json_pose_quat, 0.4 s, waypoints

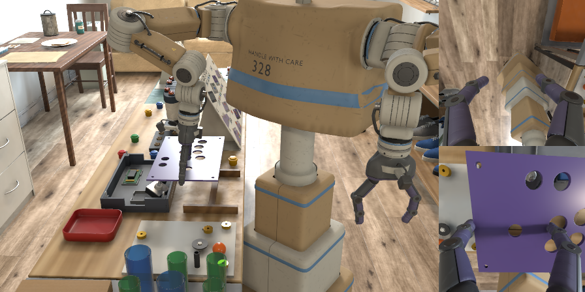R 253 -215 130, 6 -10 -99, -80 -59 1, 116, tips 0 -67 147, 0 65 147. L 262 363 213, 0 0 -100, 67 -75 0, 78, tips 0 48 146, 0 -47 147. Base. Camera 1067 629 749, -68 -60 -43, -65 76 -2
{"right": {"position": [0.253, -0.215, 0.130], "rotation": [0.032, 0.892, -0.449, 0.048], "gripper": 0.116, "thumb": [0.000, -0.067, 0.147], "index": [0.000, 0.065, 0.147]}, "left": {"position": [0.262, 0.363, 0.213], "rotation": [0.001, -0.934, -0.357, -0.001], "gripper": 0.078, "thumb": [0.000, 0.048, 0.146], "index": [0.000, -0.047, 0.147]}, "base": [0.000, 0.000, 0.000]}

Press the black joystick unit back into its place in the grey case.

{"right": {"position": [0.218, -0.155, 0.097], "rotation": [0.035, 0.892, -0.449, 0.044], "gripper": 0.101, "thumb": [0.000, -0.029, 0.149], "index": [0.000, 0.005, 0.141]}, "left": {"position": [0.262, 0.364, 0.212], "index": [0.000, -0.048, 0.147]}}
